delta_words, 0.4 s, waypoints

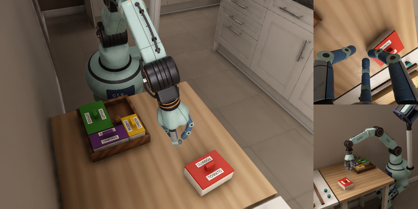R 70 612 509, 23 97 2, 76 -17 -63, 23, tips 0 -32 147, 12 7 146, -11 7 146. Base. Camera 744, 0 68 73, 100 0 0

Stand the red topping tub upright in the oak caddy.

R right 102 down 20 near 60 tipaway 4 cw 19 tipright 8 close 1t500500499i501500500m500500500 B500500500
